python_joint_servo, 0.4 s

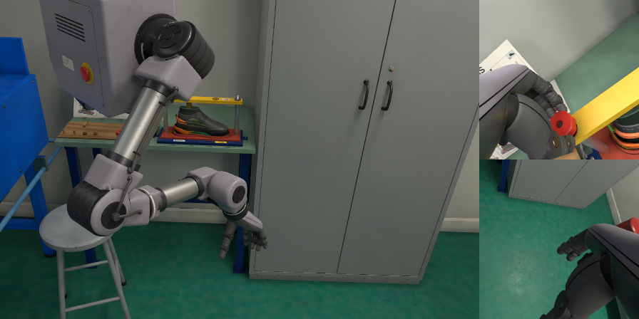R joints -50 6 130 0 -60 0, 143 -299 883, -28 -9 -96, 96 6 -29, 96, tips 15 -12 123, 26 105 124, 5 106 125, -16 106 122, -40 102 103. L joints 10 27 92 2 -75 44, 512 505 994, 0 0 -100, -74 -67 0, 29, tips 15 -24 124, 22 -68 125, 5 -68 125, -12 -41 58, -27 -39 52. Torso joints 599. Base. Camera -503 -903 1691, 63 59 -51, 70 -71 4
right.servo_j([-0.879, 0.109, 2.275, 0.003, -1.040, 0.002])
right.gripper.move(0.096)
right.move_thumb(0.015, -0.012, 0.123)
right.move_index(0.026, 0.105, 0.124)
right.move_middle(0.005, 0.106, 0.125)
right.move_ring(-0.016, 0.106, 0.122)
right.move_little(-0.040, 0.102, 0.103)
left.servo_j([0.171, 0.474, 1.612, 0.030, -1.307, 0.772])
left.gripper.move(0.029)
left.move_thumb(0.015, -0.024, 0.124)
left.move_index(0.022, -0.068, 0.125)
left.move_middle(0.005, -0.068, 0.125)
left.move_ring(-0.012, -0.041, 0.058)
left.move_little(-0.027, -0.039, 0.052)
torso.move(0.599)
base.move(0.000, 0.000, 0.000)

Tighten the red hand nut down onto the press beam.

right.servo_j([-0.880, 0.110, 2.275, 0.001, -1.039, 0.003])
left.servo_j([0.115, 0.757, 1.595, 0.869, -1.068, -0.178])
left.gripper.move(0.014)
left.move_thumb(0.016, -0.039, 0.120)
left.move_index(0.022, -0.061, 0.123)
left.move_middle(0.005, -0.060, 0.122)
left.move_ring(-0.012, -0.043, 0.056)
left.move_little(-0.027, -0.040, 0.051)
